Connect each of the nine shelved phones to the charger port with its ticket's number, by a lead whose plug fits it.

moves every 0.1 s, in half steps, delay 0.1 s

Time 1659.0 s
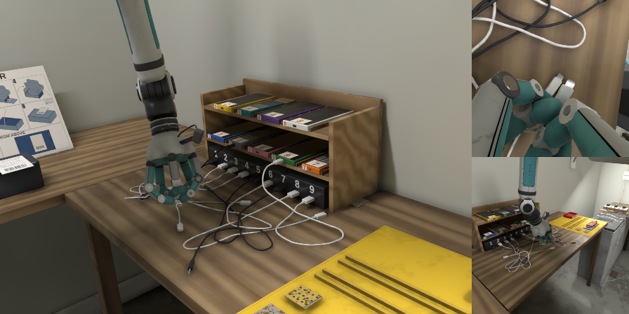C520 R464601470518588457402519497010t500493633i479507590m511515631r512501616l510490615e435447476

R513486514500464500500
R513486514501464498500
R512486511501464498500
R512486511500464500500
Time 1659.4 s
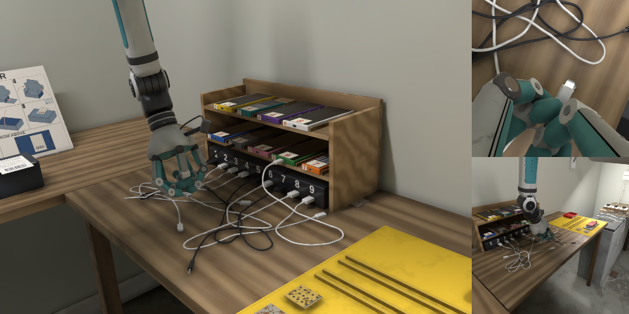C520 R467599473529588463406519473010t500493633i479507590m511516631r512501616l510490615e434444477

R514486512500464500500
R514486512500464500500t500506496
R512488511500464500500
R515486511501464498500
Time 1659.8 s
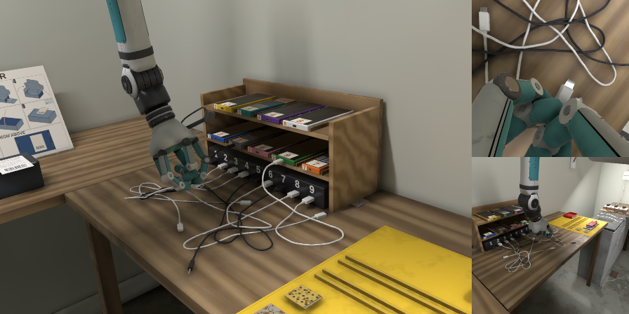C520 R471596477539588473419519445010t500493633i479507590m511516631r512501616l510490615e433441477

R515486511501464498500
R514486512500464500500
R514486512502464501500
R514486512502464501500
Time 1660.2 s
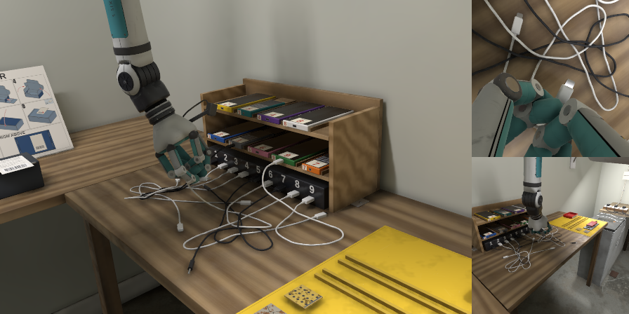C520 R474594480544588483434519427010t500494633i479507590m511516631r512501616l510490615e434438475

R515486511500464500500
R516488513500464500500
R515488518500464500500
R515488522501464498500
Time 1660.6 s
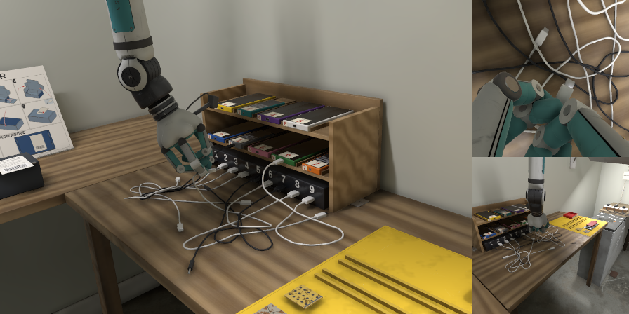C520 R478591484547588497460519410009t500494633i479507590m512516631r512501616l510490615e436435472

R516488525500464500500
R516490525502464501500
R518490526502464501500
R517490523500464500500
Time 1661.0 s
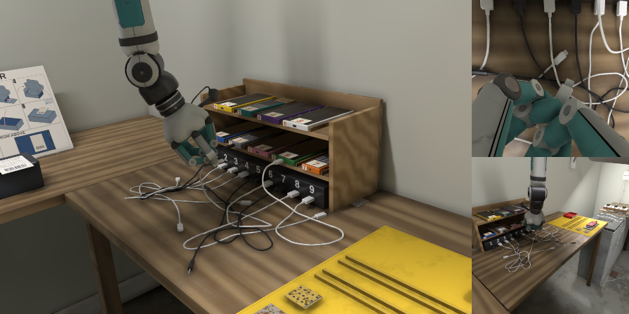C520 R481589490546588510486519403010t500494633i479507590m512516631r512501616l510490615e439433469

R516488525500464500500
R516488525502464501500
R518488526503464499500t500506496
R518490526503464499500
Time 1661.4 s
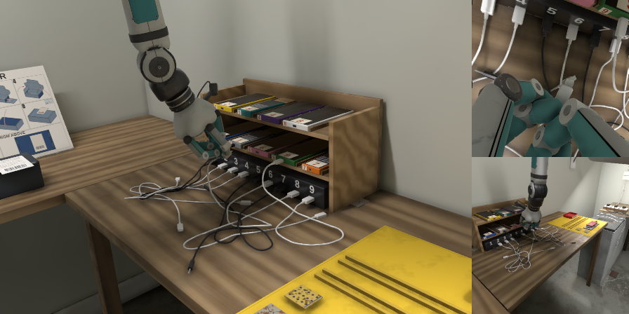C520 R485587497541588523513519403010t500494633i479507590m512516631r512501616l510490615e441432465

R518490526500464500500
R523488529500468500500
R529488530500474500500
R532500529500486500500
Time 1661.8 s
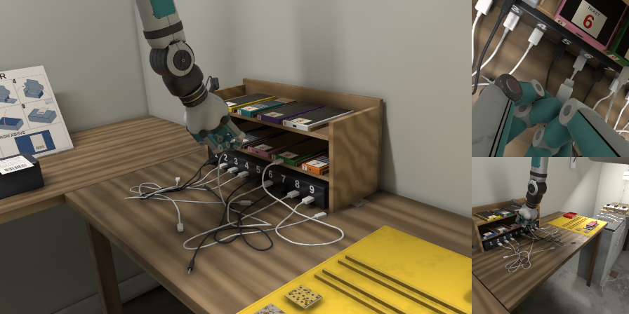C520 R490585504534588532537519409009t500494634i479507590m512515631r512501616l510490615e444433463

R533512527502494501500
R523530520
R514542508
R503538502
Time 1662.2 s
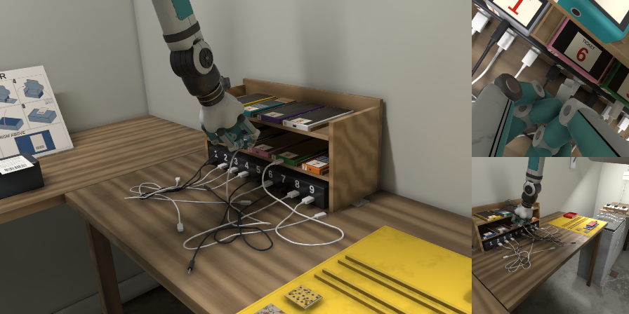C520 R496590509532588534541519411009t500494634i479507590m512515631r512501616l510490615e446441464

R502524501
R499510497
R499500497
hold
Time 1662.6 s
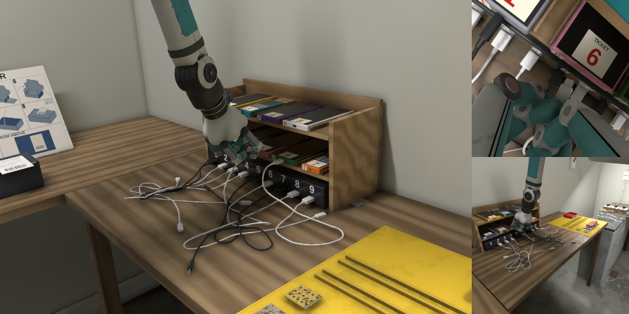C520 R496595510532588534541519411009t500494634i479507590m512515631r512501616l510490615e446445464

hold
R503496502504510505500
R507496504509518509500
R507496504510520510500
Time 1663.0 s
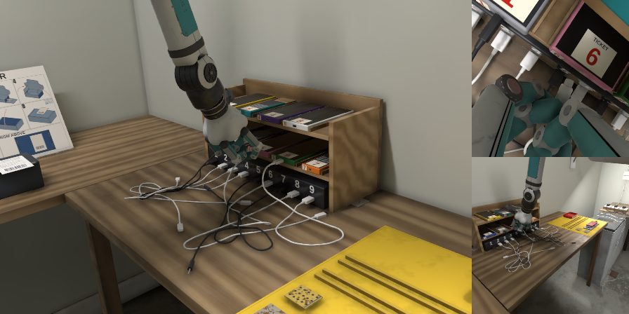C520 R497594511532588534536522409009t500494634i479507590m512516631r512501616l510490615e447445464

R507496504511520509500t500506496
R504496500508512507500
R501498498503504502500
hold
